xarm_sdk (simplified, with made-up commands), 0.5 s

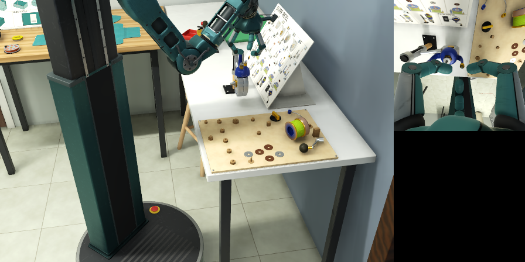R 244 421 233, -1 4 -100, 28 -96 -4, 32, tips 0 -24 136, 21 12 136, -21 12 136. Base. Camera 910 -818 883, -48 66 -57, 82 57 -3
arm.set_servo_cartesian([243.9, 420.5, 232.8, -177.6, -0.4, 16.5])
arm.set_gripper_position(182)
arm.move_thumb(0.0, -23.7, 136.0)
arm.move_index(21.1, 12.2, 136.5)
arm.move_middle(-21.1, 12.2, 136.2)
base.move(0.0, 0.0, 0.0)

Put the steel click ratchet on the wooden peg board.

arm.set_servo_cartesian([214.8, 442.0, 195.7, -179.9, 0.2, 12.8])
arm.move_thumb(0.0, -23.5, 135.9)
arm.move_index(20.4, 11.8, 136.4)
arm.move_middle(-20.4, 11.9, 136.1)
